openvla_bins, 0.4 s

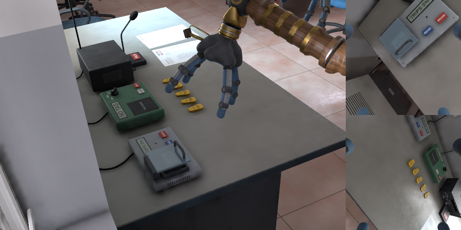R 426 -358 1363, -60 79 13, -62 -56 56, 195, tips 0 -110 179, 109 0 179, 0 109 179, -109 0 179. L 86 -61 1121, -35 86 36, -39 -49 78, 195, tips 0 110 179, 110 0 179, 0 -110 179, -110 0 179. Camera 830, -8 -83 -56

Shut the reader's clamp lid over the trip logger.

done
